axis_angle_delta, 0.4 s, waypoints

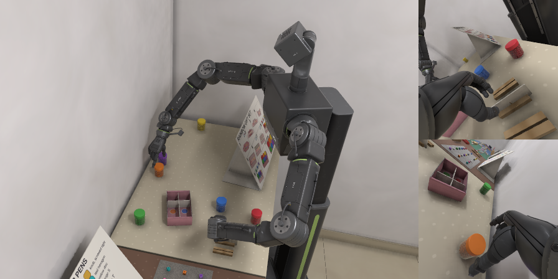R 550 -261 90, 2 3 -100, 58 82 3, 61, tips 13 -11 103, 13 89 104, 5 36 64, -8 34 55, -18 33 50. L 327 172 59, -5 -16 -99, 27 95 -17, 28, tips 13 -19 104, 20 -60 106, 5 -60 105, -8 -34 55, -18 -33 50. Base. Camera 620 1260 1335, -16 -79 -59, -99 15 6

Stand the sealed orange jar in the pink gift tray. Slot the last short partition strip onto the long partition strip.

right position: 0.0 0.0 -0.6; gripper: 4.5; thumb: 0.0 1.0 0.1; index: 0.0 -1.0 0.1; middle: 0.0 0.1 -0.1; ring: 0.0 0.0 0.0; little: 0.0 0.0 0.0
left position: -0.1 0.0 -1.8; rotation: 0.01 0.10 -0.99 0.5; gripper: 1.9; thumb: 0.0 -0.5 0.0; index: 0.0 0.6 0.0; middle: 0.0 0.5 0.0; ring: 0.0 0.0 -0.1; little: 0.0 0.0 -0.1
base: 0.0 0.0 0.0
